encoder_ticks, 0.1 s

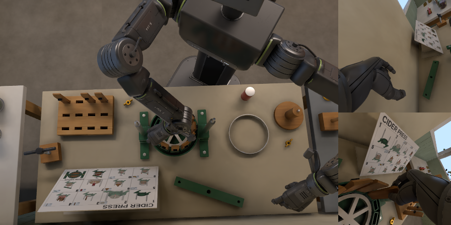R joints 116 0 -132 109 80 -71 126, 451 -31 947, -12 -17 -98, 92 -39 -5, 7, tips 14 33 103, 19 53 104, 3 51 102, -8 33 56, -18 33 50. L joints 126 98 -104 116 96 -68 1, 432 400 1141, 10 -4 -99, -93 34 -11, 32, tips 13 -9 104, 13 -70 106, 5 -36 62, -9 -34 56, -18 -32 50. Torso joints 748. Base. Camera 550 77 2048, -18 -11 -98, -50 87 0
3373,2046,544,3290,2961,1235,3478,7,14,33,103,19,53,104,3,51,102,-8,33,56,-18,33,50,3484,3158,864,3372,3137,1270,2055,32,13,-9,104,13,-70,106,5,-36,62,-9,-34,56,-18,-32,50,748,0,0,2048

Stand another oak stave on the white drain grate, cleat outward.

3361,2041,537,3285,2950,1238,3486,0,14,41,100,18,48,103,3,47,101,-9,33,55,-18,33,50,3484,3159,864,3373,3137,1270,2055,32,13,-9,105,13,-70,106,5,-37,62,-9,-34,55,-18,-32,50,748,0,0,2048
